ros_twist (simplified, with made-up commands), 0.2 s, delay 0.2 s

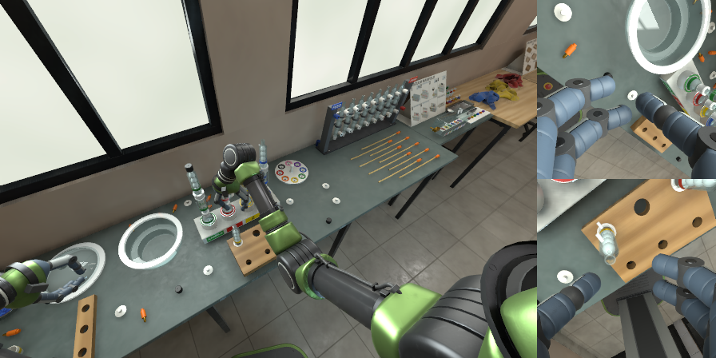R 598 21 1027, -8 -13 -99, -13 -98 14, 41, tips 0 -30 146, 12 28 147, -12 29 147. L 389 430 1111, 37 -16 -91, 83 -38 41, 9, tips 0 16 145, 12 -17 147, -12 -2 144. Base. Camera 112 -12 1691, 66 -12 -74, -18 -98 0

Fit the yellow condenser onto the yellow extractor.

right_twist: {linear: {x: -0.004, y: -0.001, z: -0.071}, angular: {x: 0.04, y: -0.04, z: -0.04}}
right_gripper: {position: 0.041}
right_thumb: {thumb_x: 0.000, thumb_y: 0.000, thumb_z: 0.000}
right_index: {index_x: 0.000, index_y: 0.000, index_z: 0.000}
right_middle: {middle_x: 0.000, middle_y: 0.000, middle_z: 0.000}
left_twist: {linear: {x: 0.000, y: 0.000, z: 0.000}, angular: {x: 0.00, y: 0.00, z: 0.00}}
left_gripper: {position: 0.009}
left_thumb: {thumb_x: 0.000, thumb_y: 0.000, thumb_z: 0.000}
left_index: {index_x: 0.000, index_y: 0.000, index_z: 0.000}
left_middle: {middle_x: 0.000, middle_y: 0.000, middle_z: 0.000}
cmd_vel: {linear: {x: 0.000, y: 0.000}, angular: {z: 0.00}}
